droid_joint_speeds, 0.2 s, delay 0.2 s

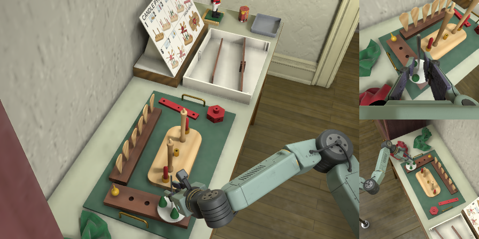R joints 72 102 -85 111 -123 91 89, 775 -258 936, 45 -56 -70, -77 -64 3, 21. Torso joints 605. Base. Camera 732 327 1910, 4 -66 -75, -100 -9 3

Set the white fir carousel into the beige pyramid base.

[0.00, -0.01, -0.02, -0.02, -0.02, -0.02, -0.01, 0.82, 0.000, 0.000, 0.000, 0.00]
